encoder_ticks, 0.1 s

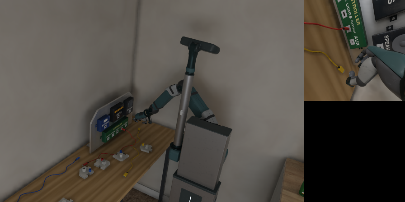R joints -72 47 96 -8 -41, 275 619 902, 45 11 -89, -24 97 0, 20, tips 16 23 107, 17 71 108, 6 44 74. Torso joints 671. Base. Camera -1461 -300 2020, 82 40 -42, 48 -87 11
1229,2585,3145,1953,1578,20,16,23,107,17,71,108,6,44,74,671,0,0,2048

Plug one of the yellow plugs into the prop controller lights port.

1227,2584,3147,1952,1578,20,16,23,107,16,71,108,6,44,74,671,17,0,2048
